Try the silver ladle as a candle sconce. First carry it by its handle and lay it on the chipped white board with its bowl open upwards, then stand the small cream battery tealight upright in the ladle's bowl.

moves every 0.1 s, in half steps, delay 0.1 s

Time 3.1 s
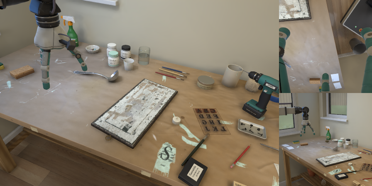C537 R438587385499600500408499460142t500418647i571541647m429541647e422525365

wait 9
R500500502500502500500
R501500516500510500500t500504500i497498500m503498500
R504500534500520498500t500507500i494496500m506497500
R509500559500532498500t500510500i492495500m508495500
R510500575500544500500t500510500i491495500m509495500
R513500589500552500500t500508500i491495500m509495500
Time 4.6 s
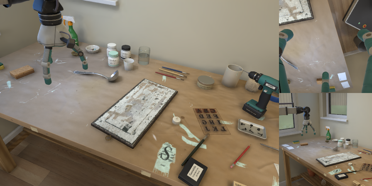C537 R439587394500600500403500477129t500427647i563536647m437536647e424525376

R512500597500558500500t500506500i491495500m509495500
R512500601500560500500t500505500i491495500m509495500
R514500601502560500500t500506500i491495500m509495500
R514500601502560500500t500507500i491495500m509495500
R514500601502560500500t500508500i491495500m509494500
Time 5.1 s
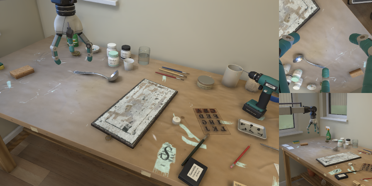C537 R442587419500600500404500529101t500438647i549528647m451529647e429525400

R512500601500560500500t500508500i490495500m509494500
R512500601500562500500t500508500i490494500m510494500
R512500601502562500500t500508500i490494500m510494500
R514500601502560498500t500508500i490494500m510494500
R514500601502560500500t500508500i490494500m510494500
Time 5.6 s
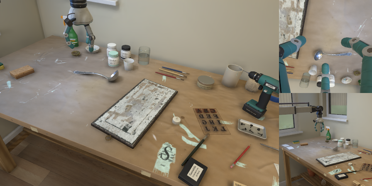C537 R445587443500600500430500571073t500450647i536521647m464521647e433525421

R512500601502560500500t500509499i490494499m510495499
R514500599502560500500t500510500i495497500m505497500
R514500599500560500500t500511500i496498500m504498500
R512500601500560500500t500511500i498499500
R512500601502560500500t500503499i494497498m506497498
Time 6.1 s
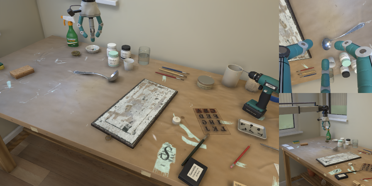C537 R449587469500600500477500597046t500465647i525514647m475514647e438525447

R511500589502554500500t500509497i486492494m514492494
R510500573502544500500t500503500i501500500m499500500
R507500554500532500500t500504499i498498499m503499499
R504500536500522500500t500499502i507504503m493504503
R503500518500512500500t500499501
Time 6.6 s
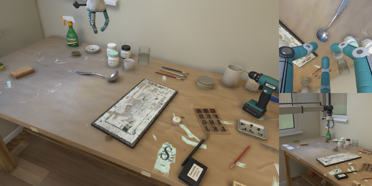C537 R452587492500600500522501598030t500474645i519510645m481511645e442525469

hold
hold
hold
R500502500
R500510500e498510498
R500520500e498520498
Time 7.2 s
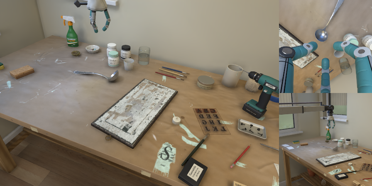C537 R452587493500600500525500597037t500473647i523513647m477513647e442525470

R500532500e498532498
R500542500e498540498
R500552500e498546498
R500560500e498546498
R500560500e498546498
